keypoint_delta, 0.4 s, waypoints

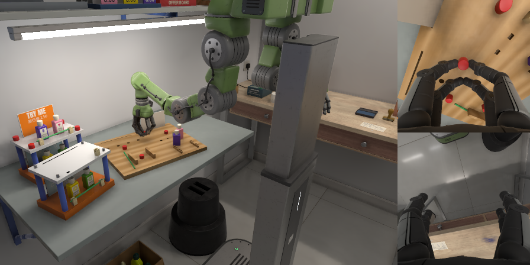R 643 551 1480, 0 100 0, -60 0 80, 126, tips 18 -74 147, 18 74 147, -18 74 147, -18 -74 147. L -251 616 1257, 0 100 0, 93 0 -36, 15, tips 18 14 147, 18 -17 147, -18 -6 144, -18 5 143. Base. Camera 677, 1 44 90, 100 -2 0

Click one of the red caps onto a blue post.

R500500499500500501500499501m500500500r500500500 L455450412489499507514500492t500491496i500513495m500503498r500497498 B500500500
